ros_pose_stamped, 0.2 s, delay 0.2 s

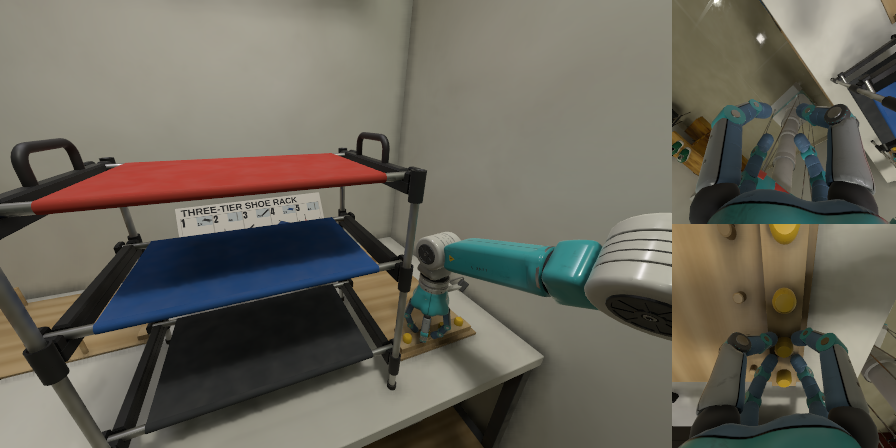R 470 -422 36, 0 0 -100, -64 77 1, 25, tips 0 -19 124, 20 0 124, 0 20 124, -20 0 124. L 331 270 504, 0 19 -98, 100 0 0, 40, tips 0 27 123, 27 0 123, 0 -27 123, -26 0 123. Base. Head -26 23. Camera 159 -40 497, 83 -40 -39, -43 -90 0
right_pose: {position: {x: 0.4704, y: -0.4216, z: 0.0358}, orientation: {x: 0.339, y: -0.941, z: -0.002, w: 0.001}}
right_gripper: {position: 0.0255}
right_thumb: {thumb_x: 0.0000, thumb_y: -0.0190, thumb_z: 0.1235}
right_index: {index_x: 0.0199, index_y: 0.0000, index_z: 0.1236}
right_middle: {middle_x: 0.0000, middle_y: 0.0199, middle_z: 0.1236}
right_ring: {ring_x: -0.0198, ring_y: 0.0000, ring_z: 0.1235}
left_pose: {position: {x: 0.3310, y: 0.2702, z: 0.5036}, orientation: {x: -0.703, y: -0.704, z: -0.068, w: 0.068}}
left_gripper: {position: 0.0403}
left_thumb: {thumb_x: 0.0000, thumb_y: 0.0268, thumb_z: 0.1232}
left_index: {index_x: 0.0267, index_y: 0.0000, index_z: 0.1230}
left_middle: {middle_x: 0.0000, middle_y: -0.0269, middle_z: 0.1233}
left_ring: {ring_x: -0.0261, ring_y: 0.0000, ring_z: 0.1231}
base: {forward: 0.0000, left: 0.0000, turn_left: 0.000}
head: {pan: -0.449, tilt: 0.401}

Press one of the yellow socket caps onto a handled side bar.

right_pose: {position: {x: 0.4693, y: -0.4216, z: 0.0337}, orientation: {x: 0.339, y: -0.941, z: -0.004, w: 0.003}}
right_gripper: {position: 0.0000}
right_thumb: {thumb_x: 0.0000, thumb_y: 0.0194, thumb_z: 0.0917}
right_index: {index_x: -0.0281, index_y: 0.0000, index_z: 0.0738}
right_middle: {middle_x: 0.0000, middle_y: -0.0270, middle_z: 0.0753}
right_ring: {ring_x: 0.0279, ring_y: 0.0000, ring_z: 0.0760}
left_pose: {position: {x: 0.3313, y: 0.2699, z: 0.5036}, orientation: {x: -0.703, y: -0.704, z: -0.068, w: 0.068}}
left_gripper: {position: 0.0405}
left_thumb: {thumb_x: 0.0000, thumb_y: 0.0270, thumb_z: 0.1232}
left_index: {index_x: 0.0264, index_y: 0.0000, index_z: 0.1234}
left_middle: {middle_x: 0.0000, middle_y: -0.0267, middle_z: 0.1233}
left_ring: {ring_x: -0.0265, ring_y: 0.0000, ring_z: 0.1232}
base: {forward: -0.0001, left: 0.0000, turn_left: 0.000}
